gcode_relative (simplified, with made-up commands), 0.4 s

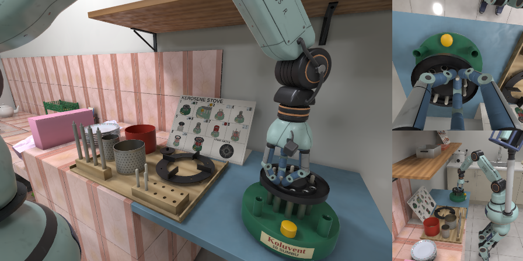R 388 -362 158, 0 0 -100, 43 90 0, 4, tips 0 -11 145, 9 4 146, -9 4 146. Base. Camera -50 -365 406, 83 45 -32, 48 -88 1

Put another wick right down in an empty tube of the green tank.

G91 G1 X-0.1 Y-0.1 Z-1.7 A0.0 B0.0 C0.0 S0.0
M100 (thumb) 0.0 -0.4 0.9
M100 (index) 2.8 2.4 1.8
M100 (middle) -2.3 1.5 2.0
